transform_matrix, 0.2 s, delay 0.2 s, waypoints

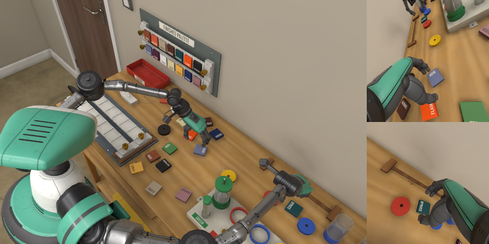R 655 -496 87, -1 0 -100, 100 -9 -1, 59, tips 15 10 124, 24 83 125, 7 84 125, -10 40 66, -22 39 59. L 600 -75 58, -1 1 -100, -36 93 1, 63, tips 15 -8 124, 23 -86 125, 7 -86 125, -10 -40 66, -21 -39 60. Base. Camera 21 -641 1042, 46 51 -73, 74 -68 -1
right matrix: 0.089 0.996 -0.010 0.655 0.996 -0.089 0.005 -0.496 0.004 -0.011 -1.000 0.087; gripper: 0.059; thumb: 0.015 0.010 0.124; index: 0.024 0.083 0.125; middle: 0.007 0.084 0.125; ring: -0.010 0.040 0.066; little: -0.022 0.039 0.059
left matrix: -0.933 -0.361 -0.009 0.600 -0.361 0.933 0.007 -0.075 0.006 0.010 -1.000 0.058; gripper: 0.063; thumb: 0.015 -0.008 0.124; index: 0.023 -0.086 0.125; middle: 0.007 -0.086 0.125; ring: -0.010 -0.040 0.066; little: -0.021 -0.039 0.060
base: 0.000 0.000 0.000

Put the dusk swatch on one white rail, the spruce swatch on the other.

right matrix: -0.068 0.998 0.001 0.671 0.998 0.068 0.004 -0.529 0.004 0.001 -1.000 0.054; thumb: 0.015 0.012 0.124; middle: 0.006 0.084 0.125; ring: -0.010 0.040 0.064; little: -0.021 0.039 0.060
left matrix: -0.886 -0.464 -0.004 0.607 -0.464 0.886 0.000 -0.100 0.003 0.002 -1.000 0.052; ring: -0.010 -0.041 0.066; little: -0.022 -0.039 0.060
base: 0.000 -0.001 0.000
